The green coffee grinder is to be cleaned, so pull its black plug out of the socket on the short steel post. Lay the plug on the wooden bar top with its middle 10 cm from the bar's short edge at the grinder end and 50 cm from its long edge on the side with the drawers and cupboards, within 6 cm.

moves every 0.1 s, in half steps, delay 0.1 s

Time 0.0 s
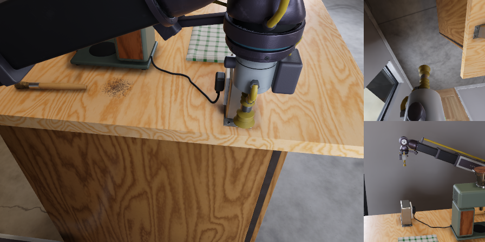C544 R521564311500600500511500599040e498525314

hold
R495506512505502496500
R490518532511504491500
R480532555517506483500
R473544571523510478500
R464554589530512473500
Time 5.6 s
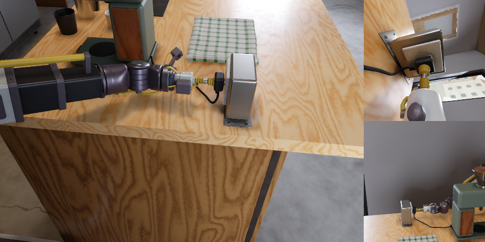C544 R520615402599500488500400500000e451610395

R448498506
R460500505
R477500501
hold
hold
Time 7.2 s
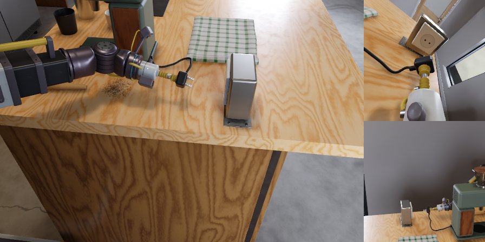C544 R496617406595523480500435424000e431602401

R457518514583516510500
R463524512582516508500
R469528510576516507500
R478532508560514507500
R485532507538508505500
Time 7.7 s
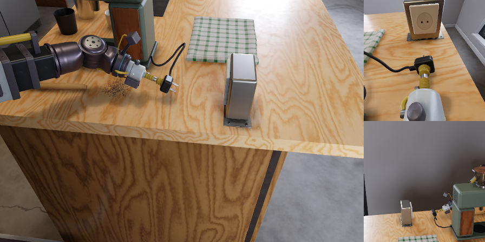C544 R488622409591540487490492401000e425600399

R493528504518504503500
R496520501
hold
hold
hold
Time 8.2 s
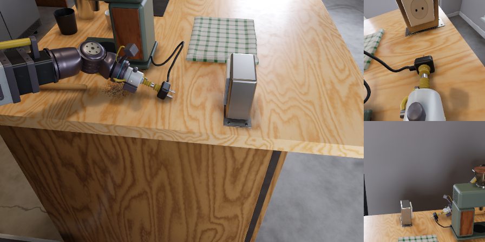C544 R487627409590543489488500401000e424602399

R500500500500498500530
hold
hold
hold
hold
R494496499
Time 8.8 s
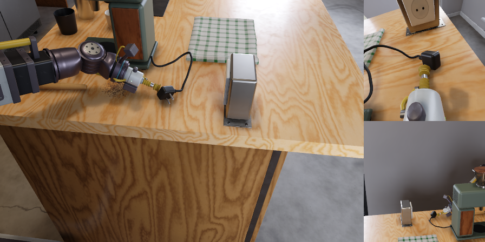C544 R487627410590543490489500401040e424602399

R486488501
R473472502
R464454504
R463430505
R464414504
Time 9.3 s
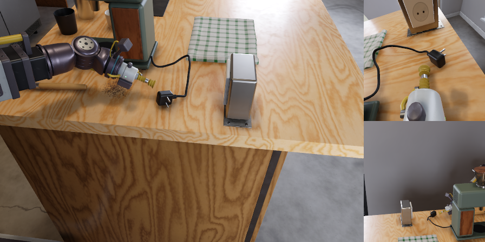C544 R482621410590543490489500401040e419596399

R474418503
R481434502
R491462502
R497482500
hold
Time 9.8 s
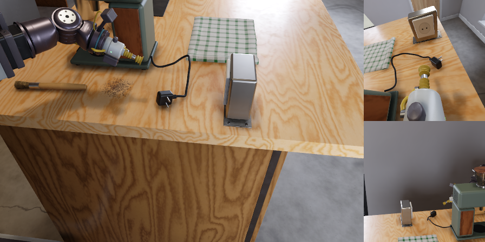C544 R477605411590543490489500401040e415585399

hold
hold
hold
hold
hold
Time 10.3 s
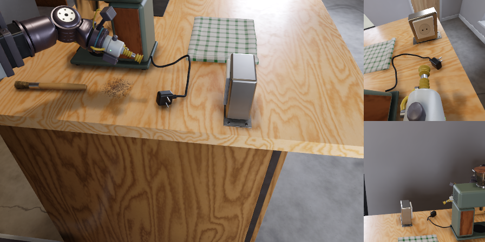C544 R477605411590543490489500401040e415585399

hold
hold
hold
hold
hold
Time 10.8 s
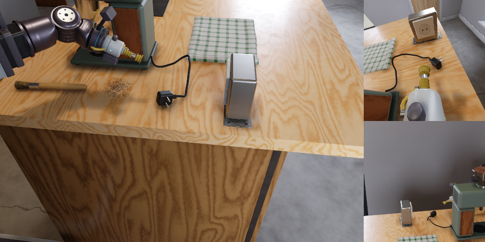C544 R477605411590543490489500401040e415585399

done
